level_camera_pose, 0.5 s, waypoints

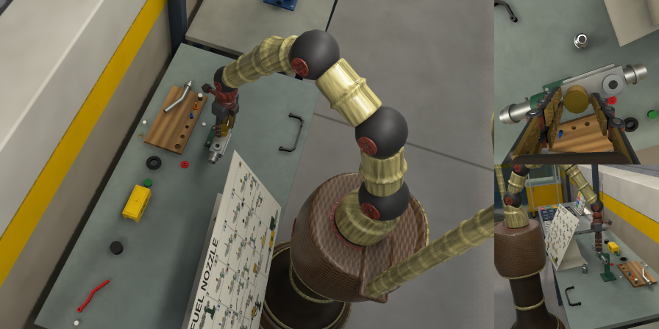R 40 1340 831, 0 100 -1, -57 0 -82, 47. Base. Camera 1556, 8 89 45, 100 -9 0
R510835458500600499443500418047 B500500500

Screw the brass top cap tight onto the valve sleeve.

R510835458500600500494500400047
